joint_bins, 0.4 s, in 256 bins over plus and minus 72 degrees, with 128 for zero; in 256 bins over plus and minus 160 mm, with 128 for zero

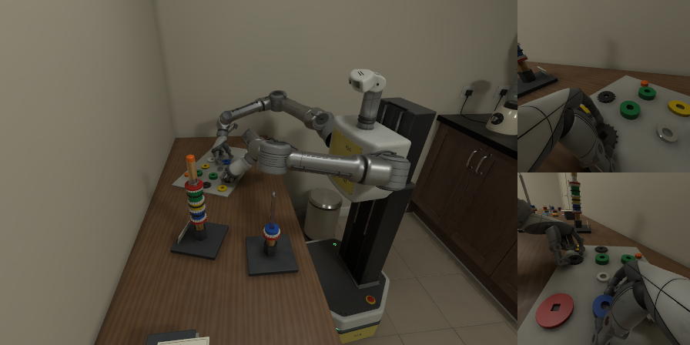R joints 52 87 -58 95 137 -57 -26, 561 -407 15, -31 39 -87, 78 63 0, 24, tips 15 22 122, 17 77 124, 7 47 71, -11 44 63. L joints 100 7 -85 83 -128 83 -34, 574 -237 21, 26 -42 -87, -85 -53 0, 27, tips 15 -21 122, 17 -80 124, 7 -48 68, -11 -47 60. Torso joints 562. Base. Camera 691 834 710, -21 -83 -52, -97 23 2

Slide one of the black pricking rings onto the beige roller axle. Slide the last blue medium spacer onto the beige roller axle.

129 129 129 128 128 127 129 24 128 127 128 128 129 128 128 128 126 128 129 127 131 130 130 129 131 129 126 30 128 128 128 128 128 128 128 128 128 128 128 128 128 128 128 128
